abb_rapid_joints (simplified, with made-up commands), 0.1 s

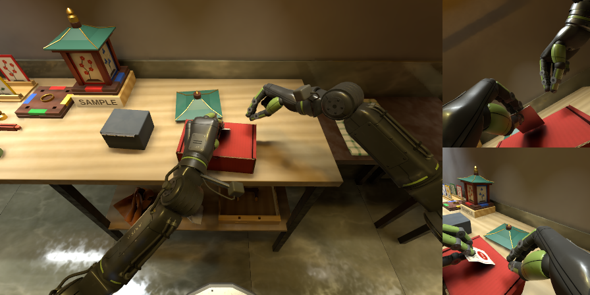R joints 47 41 -43 100 71 -48 26, 551 -88 138, 3 59 -81, 91 32 27, 0, tips 15 42 125, 24 50 125, 6 50 125, -10 41 61, -21 40 56. L joints 12 13 -42 119 -40 -44 55, 508 8 130, 79 -24 -57, -57 6 -82, 0, tips 15 -41 124, 24 -51 125, 6 -52 125, -10 -43 56, -22 -42 50. Torso joints 394. Base. Head 0 50. Camera 99 -1 539, 64 0 -77, 0 -100 0
T_ROB_R: MoveAbsJ [47.1,41.1,-42.6,100.3,70.8,-48.5,26.3], v10, fine, tool0;
T_ROB_R: g_MoveTo 0.0;
T_ROB_R: Set_thumb [14.9,41.7,124.6];
T_ROB_R: Set_index [24.0,50.4,125.3];
T_ROB_R: Set_middle [6.0,50.5,125.4];
T_ROB_R: Set_ring [-9.7,41.1,61.0];
T_ROB_R: Set_little [-21.3,40.1,55.6];
T_ROB_L: MoveAbsJ [12.5,12.8,-41.9,119.2,-40.1,-44.2,54.8], v10, fine, tool0;
T_ROB_L: g_MoveTo 0.0;
T_ROB_L: Set_thumb [14.8,-41.1,123.6];
T_ROB_L: Set_index [23.8,-50.6,125.4];
T_ROB_L: Set_middle [6.0,-52.4,124.8];
T_ROB_L: Set_ring [-9.7,-43.0,55.7];
T_ROB_L: Set_little [-22.0,-41.7,50.4];
Set_torso [394.1];
Set_base [0.0,0.0,0.0];
Set_head [0.0,50.0];

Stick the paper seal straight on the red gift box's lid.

T_ROB_R: MoveAbsJ [47.3,41.0,-42.6,100.2,70.8,-48.6,26.3], v10, fine, tool0;
T_ROB_R: g_MoveTo 0.4;
T_ROB_R: Set_thumb [15.1,44.8,123.4];
T_ROB_R: Set_index [22.8,48.7,124.7];
T_ROB_R: Set_middle [6.6,48.7,124.4];
T_ROB_R: Set_ring [-9.8,41.2,60.7];
T_ROB_R: Set_little [-21.0,40.2,55.6];
T_ROB_L: MoveAbsJ [12.0,12.9,-41.9,119.3,-40.4,-44.0,55.0], v40, fine, tool0;
T_ROB_L: Set_thumb [16.0,-55.2,117.8];
T_ROB_L: Set_index [21.1,-41.6,122.1];
T_ROB_L: Set_middle [5.4,-44.9,121.7];
T_ROB_L: Set_ring [-9.8,-43.2,55.7];
T_ROB_L: Set_little [-21.3,-40.9,50.9];
Set_base [-0.1,0.1,0.0];
